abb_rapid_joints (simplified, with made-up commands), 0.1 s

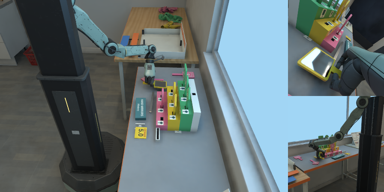R joints 55 28 50 -31 -102 126, 263 -468 31, -4 1 -100, -100 3 4, 7, tips 22 37 128, 24 73 131, 8 53 77, -13 50 69. Torso joints 747. Base. Camera -1079 -495 994, 78 5 -63, 6 -100 -1
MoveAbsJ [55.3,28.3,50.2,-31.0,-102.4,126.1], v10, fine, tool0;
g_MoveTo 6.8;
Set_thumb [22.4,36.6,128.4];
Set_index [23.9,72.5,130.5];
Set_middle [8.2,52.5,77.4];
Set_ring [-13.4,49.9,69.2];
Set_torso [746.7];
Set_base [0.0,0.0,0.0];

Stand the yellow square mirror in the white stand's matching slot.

MoveAbsJ [55.3,28.2,50.5,-31.1,-102.6,126.0], v20, fine, tool0;
g_MoveTo 0.0;
Set_thumb [23.4,46.4,123.9];
Set_index [26.0,61.7,124.9];
Set_middle [8.2,53.1,75.7];
Set_ring [-13.3,50.4,68.0];
Set_base [0.1,0.0,0.0];
